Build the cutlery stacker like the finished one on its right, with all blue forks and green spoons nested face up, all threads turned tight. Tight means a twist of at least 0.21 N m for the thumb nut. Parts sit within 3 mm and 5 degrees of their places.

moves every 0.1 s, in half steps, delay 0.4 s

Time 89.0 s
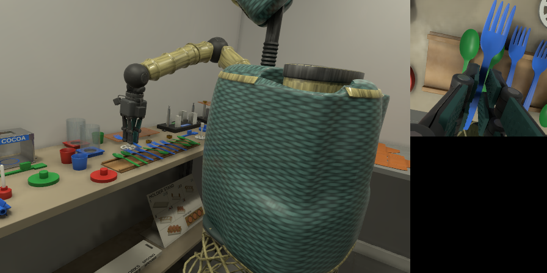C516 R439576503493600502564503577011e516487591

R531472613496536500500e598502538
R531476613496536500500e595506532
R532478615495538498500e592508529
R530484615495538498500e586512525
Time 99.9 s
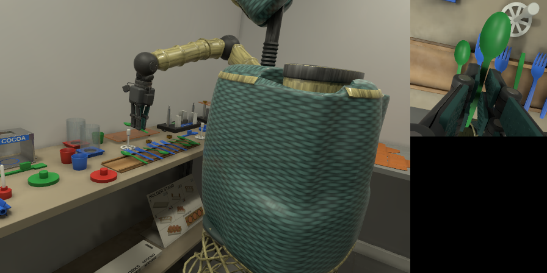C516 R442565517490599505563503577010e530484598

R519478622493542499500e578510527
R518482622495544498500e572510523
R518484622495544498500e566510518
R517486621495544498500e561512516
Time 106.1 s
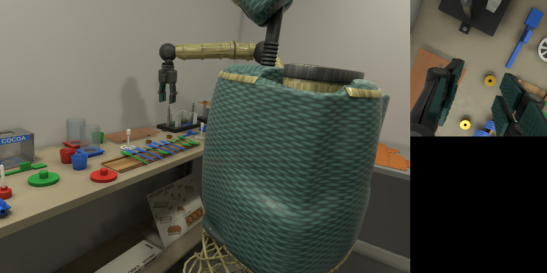C516 R457553603504600508593500463046e574484612

R482508371498426501500e449504493
R482512371499428503500e445506492
R485516372501430502500e437508489
R485522372501432502500e429508484
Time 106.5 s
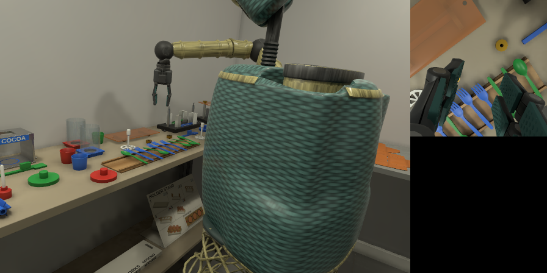C516 R453552575499600508599500512046e568483611

R483528373501438502500e423508480
R482530376501446502500e418508473
R484538377501462502500e413506466
R486548381500480500500e407504458
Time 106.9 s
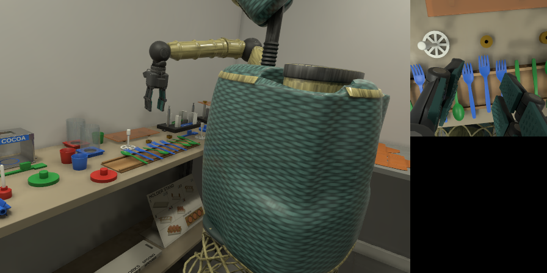C516 R450555548494600508579500561046e556483608

R485560389e406506454
R486574402e409516457
R491576426e425524466
R497570456e449528482
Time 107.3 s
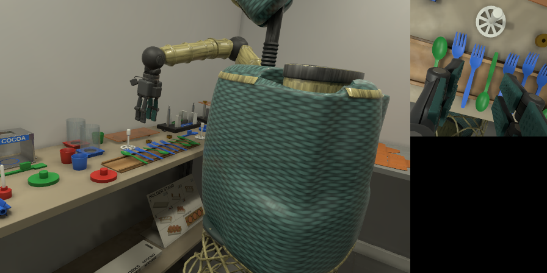C516 R446562521490599507554500584046e538484602

R499550481e474522494
Re489512500
R499504498
hold
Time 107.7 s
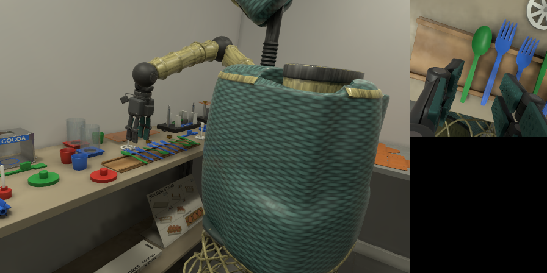C516 R444578503491599507553499585046e519486592

hold
R500524500500502500474
R502548499e485520500
R501554497500502500500e484526502
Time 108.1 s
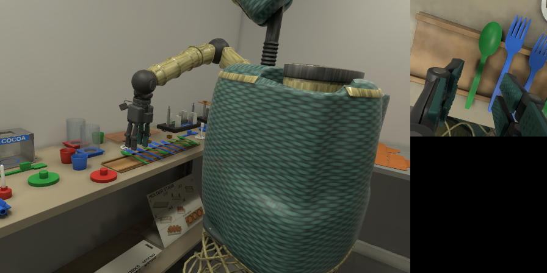C516 R443582501491599506553500585046e515489591

R501546497e486524502
R502526499
hold
R500500500
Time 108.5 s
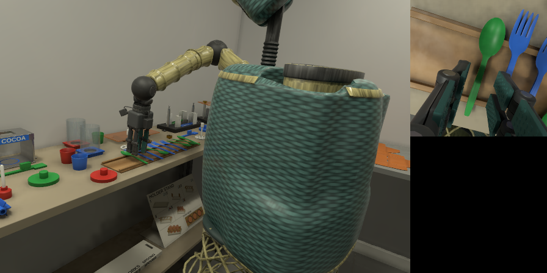C516 R444589501491599506554500584023e513491591

hold
R500500500500500500486
hold
hold
hold
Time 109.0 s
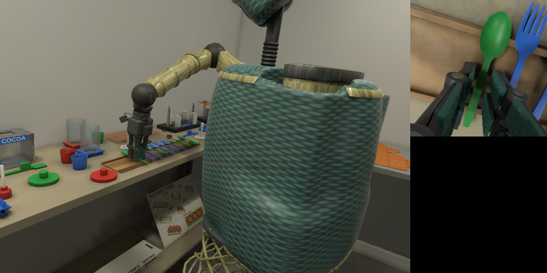C516 R444594501491599506555500584020e511495591

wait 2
R499500498500500500504
hold
R500494500
R502468504
R503438512e532470511
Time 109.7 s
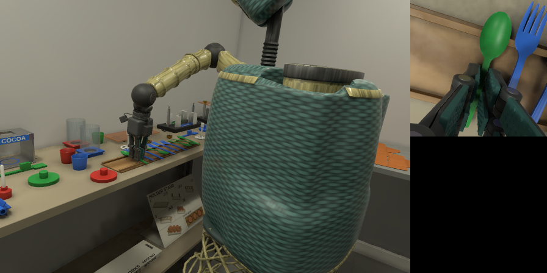C516 R444594501491599506555500584010e511495591

R506414536e555468523
R507404564500502500500e577468535
R510412587498510501500e590474541
R513426601496522500500e598482544
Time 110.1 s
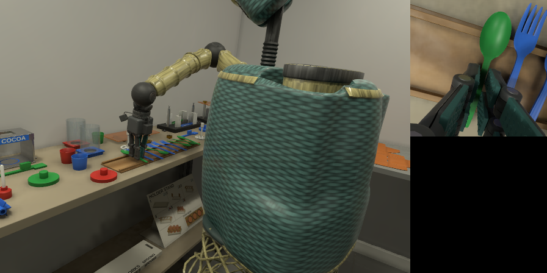C516 R444591501491599506555500584010e512493591

R514438613496532500500e602488545
R513448618496536500500e596496541
R514456619494540500500e594500535
R515464621493544499500e591504532
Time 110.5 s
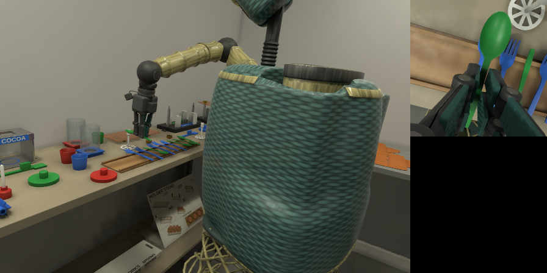C516 R445572514490599506557501582010e528486598

R516470623493544499500e582508527
R515474626493546499500e578508522
R515480626495548498500e573510520
R515482626495548498500e563512516
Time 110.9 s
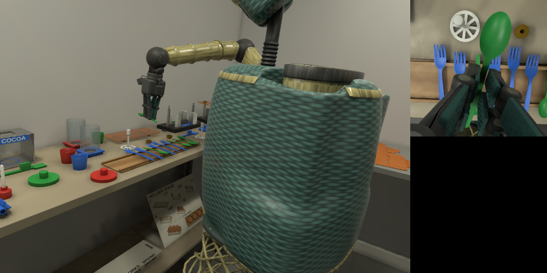C516 R449560539491600503576505564010e550485607

R515486628495548498500e557510513
R515490628495548498500e550512512
R515494626495548498500e543514510
R513498627495546498500e533514508
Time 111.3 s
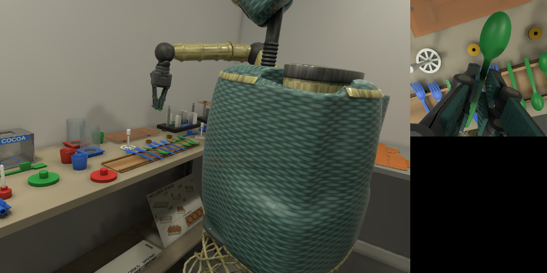C516 R452554566492600499594507534010e567488613

R514502628494546496500e526514506
R515506626494544496500e518516508
R515510626497542497500e512516508
R515514626497540497500e503516507
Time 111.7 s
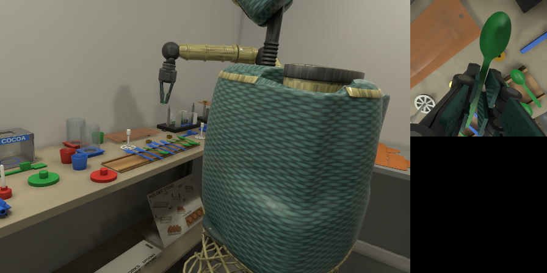C516 R456552594493600496600507498010e579491616

R514524624497538497500e497520508
R512532625498532496500e489526509
R512542618501520497500e483530511
R511552606e484536513
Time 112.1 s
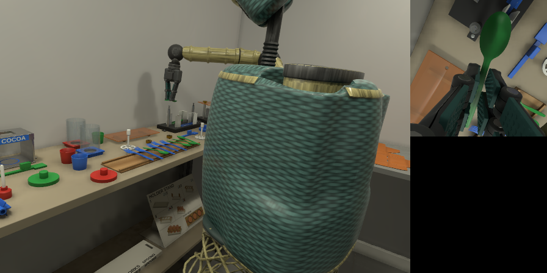C516 R460553622494600493594503465010e583494617

R508554579
R505552550
R499530520
R497510503
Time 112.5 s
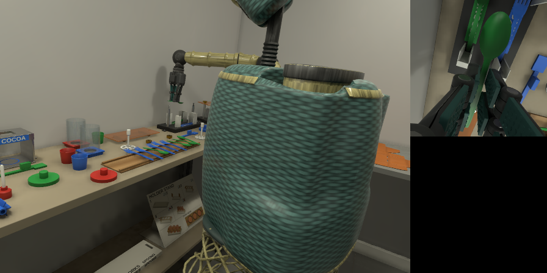C516 R464559649495599491583500445010e581500619

R497498497500500500500
hold
hold
hold
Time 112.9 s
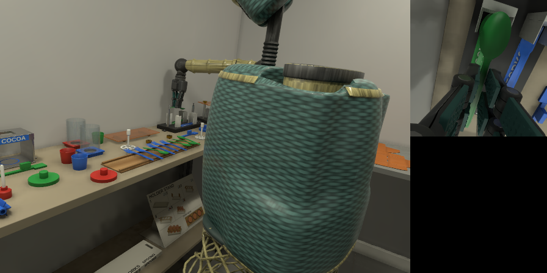C516 R465569662495600492583500444010e580505621

hold
hold
R498498496
hold
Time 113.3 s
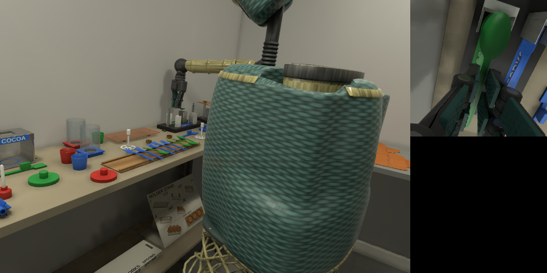C516 R465569662494600492583500444010e579505621

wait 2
R500524500
R500550500e500524506
R499560498504500498500e499526507
R499556498507500497500e496520506
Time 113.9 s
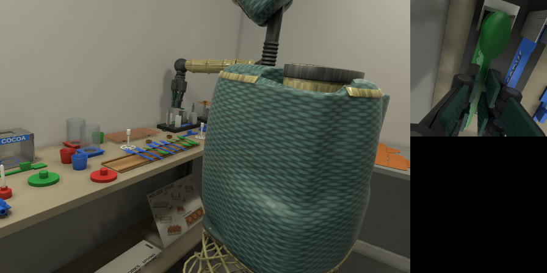C516 R465569661494600492583500444010e579505621

R498546496512498493500
R498544496515498489500
R498542496517500489500
R498538496517500489500
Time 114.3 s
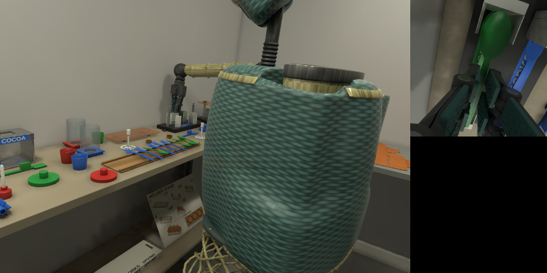C516 R465578661495600493583500444010e579509622

R498522496
R499506498504500498500
hold
hold
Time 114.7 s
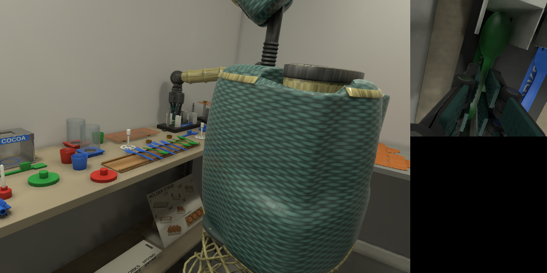C516 R465588661502600503583500445010e576509622

R500502500501500497536
hold
R500502500500500500500
hold
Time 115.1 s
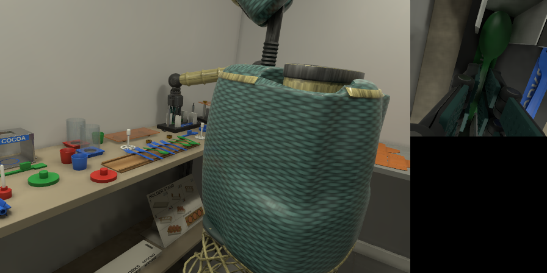C516 R465591661504600508583500445010e574508622

R499498498
hold
hold
hold
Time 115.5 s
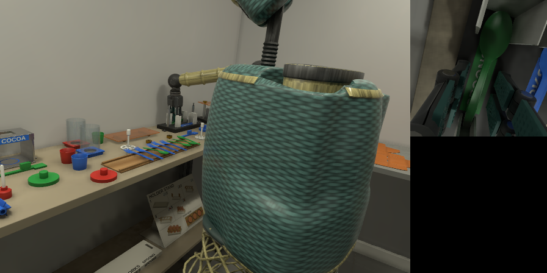C516 R465591661505600508583500445043e574508622

R500482500e503500501
R500452500e505484496
R499422492e507468491
R496398480e507456486
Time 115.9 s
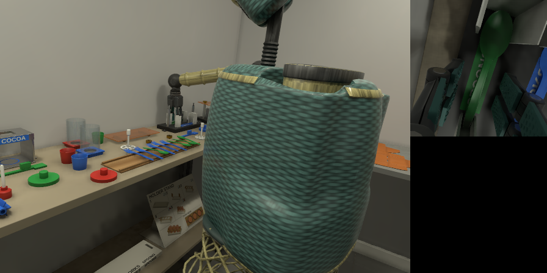C516 R464591661505600508583500445046e574508622

R497392460e508450484
R494400433499498498500e510450483
R492416411499490498500e510454483
R488432397497478499500e509462485
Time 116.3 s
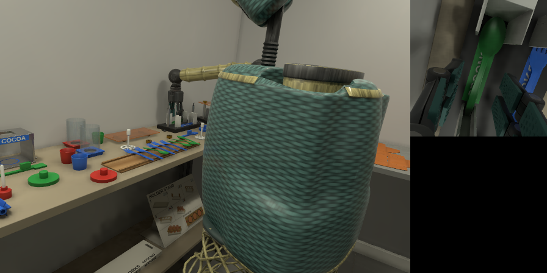C516 R464582660505600508583500445046e575505621

R487446389497468499500e507468486
R487458382497462499500e505472487
R488466380496460500500e500478489
R489474377496458500500e496480491
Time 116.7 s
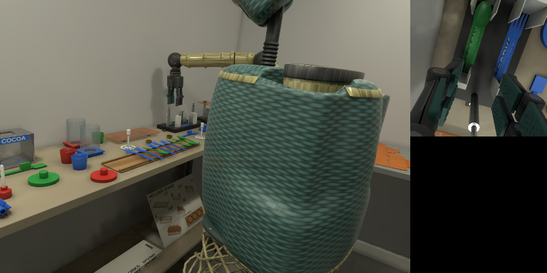C516 R463560647505600508585500447046e577494617

R488480375496456500500e491484493
R487488373496454500500e484488493
R486492376496452500500e477490492
R486498376497452499500e471492492
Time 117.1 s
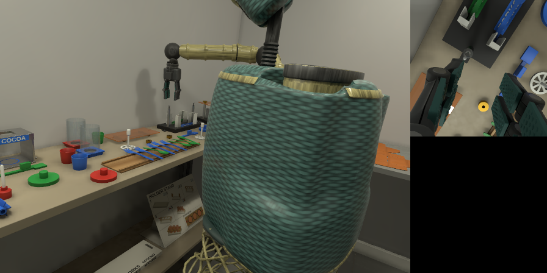C516 R460550622503600508596499472046e579488614

R487502373498452501500e465492493
R487506373496452502500e460494492
R487512373496452502500e453496491
R486518376498452501500e446500490
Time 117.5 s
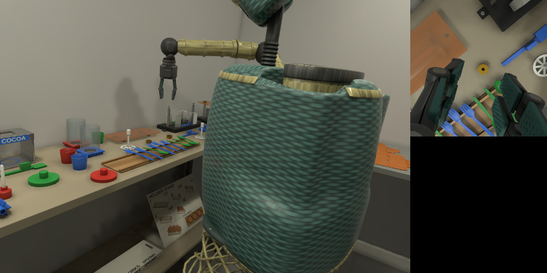C516 R458547595500600507600499506046e576484612

R486524376498454501500e438502486
R486530376498456501500e434502486
R487536378498456501500e429504484
R488542382498458501500e423508482
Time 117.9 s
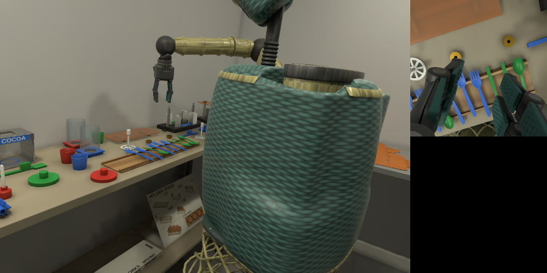C516 R455548568498600506592500540046e567482610

R488554386498462501500e418516479
R488562392499466503500e415522476
R490574402500476500500e417522476
R491586415498488501500e418526473
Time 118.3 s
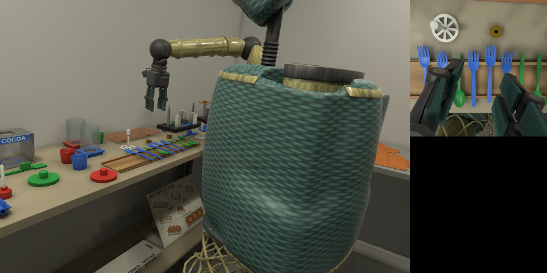C516 R452554542495600505573500568046e553482606

R491586437e431530479
R497572460e452530487
R499550481e472522494
R500520494e489514500
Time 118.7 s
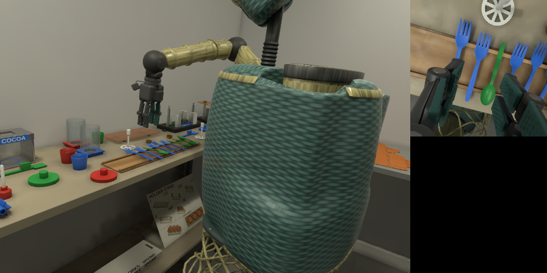C516 R450567519494600505554499584046e534485601

hold
R500500500
hold
hold
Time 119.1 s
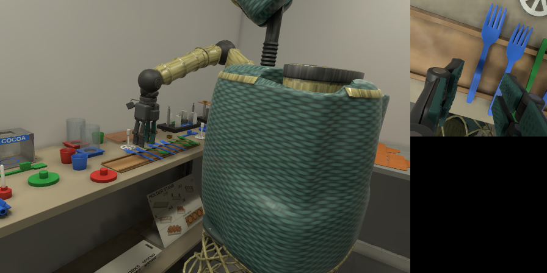C516 R449582509494600504553500585046e523490597

hold
R501500502
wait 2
R498500501
hold
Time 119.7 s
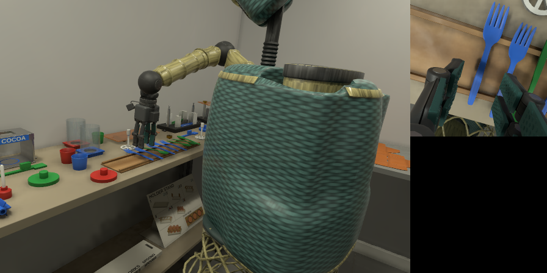C516 R449583509493600504553501585046e523491598

R498504501500500500474
R494524502
R490544506e485520500
R491550506e483526500
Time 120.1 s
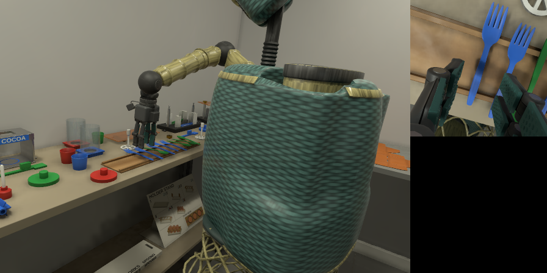C516 R448583509493600504553501585046e523491598

R494544502e483528500
R500526500
hold
hold
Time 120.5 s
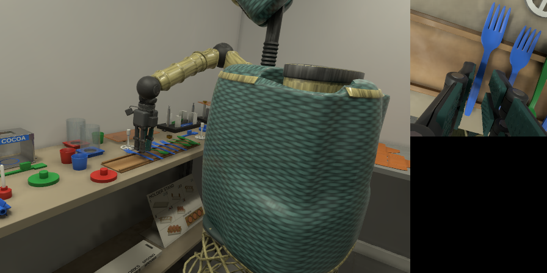C516 R447589510494600504553500585020e521493598

hold
R500500500500500500487
hold
hold
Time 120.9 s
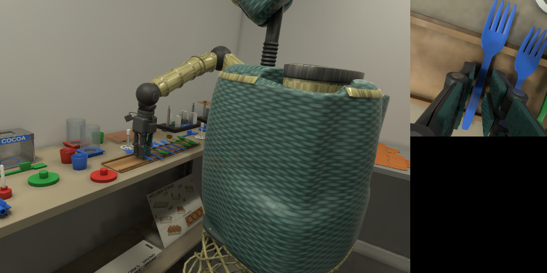C516 R447594511493600504553500585020e519497598

hold
hold
hold
R499500498500500500504
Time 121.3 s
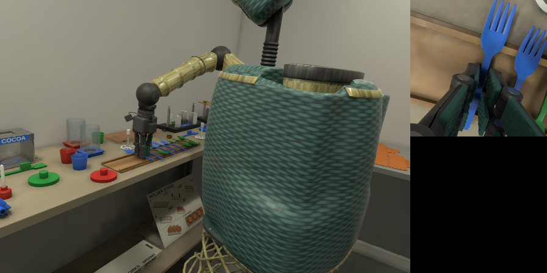C516 R447594511493600504553500585011e519497598

hold
R500494500
R500470504
R503444512500504500500e525474503
R509424537498516501500e552472516
R516422565496532500500e579470528
R520432591492550501500e599474537
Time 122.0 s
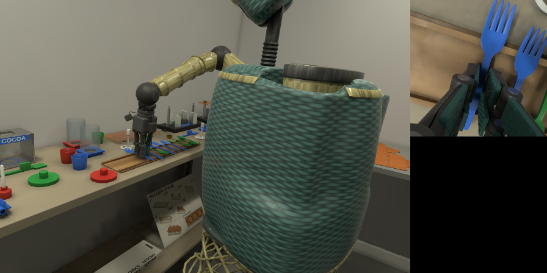C516 R447593511494600503553500585011e519497598

R523448603489564500500e607484540
R525460609489572500500e608490538
R526466610490576497500e603494531
R525472613490578497500e599496525
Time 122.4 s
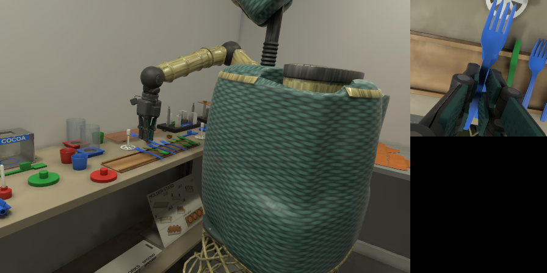C516 R449577521493600502567503574011e531490602

R525476613488578496500e594498520
R525480615490578496500e589500516
R525482615490576496500e581504512
R525486615491570495500e574506511
